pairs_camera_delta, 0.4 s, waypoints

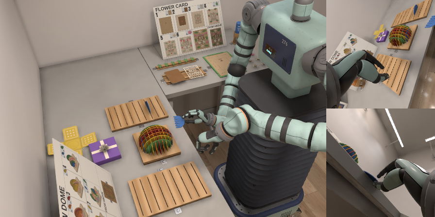R 99 49 1400, -97 22 3, -19 -72 -67, 5, tips 13 27 104, 13 52 105, 5 36 61. L 148 148 1037, 4 75 66, 99 8 -15, 8, tips 13 -24 104, 13 -53 105, 5 -37 63. Base. Camera 972, -4 -75 -66

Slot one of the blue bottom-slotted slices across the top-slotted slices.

R: position x=-7 y=+0 z=+0 rotation rx=-0.6 ry=+0.1 rz=+0.0 grip=+1 thumb thumb_x=+0 thumb_y=+0 thumb_z=+1 index index_x=+0 index_y=+0 index_z=+1 middle middle_x=+0 middle_y=+0 middle_z=+0 | L: position x=+0 y=-1 z=+0 rotation rx=+0.0 ry=+0.0 rz=-0.1 grip=-1 thumb thumb_x=+0 thumb_y=+0 thumb_z=+0 index index_x=+0 index_y=+0 index_z=+0 middle middle_x=+0 middle_y=+0 middle_z=-1 | base forward=-1 left=+0 turn_left=+0.0
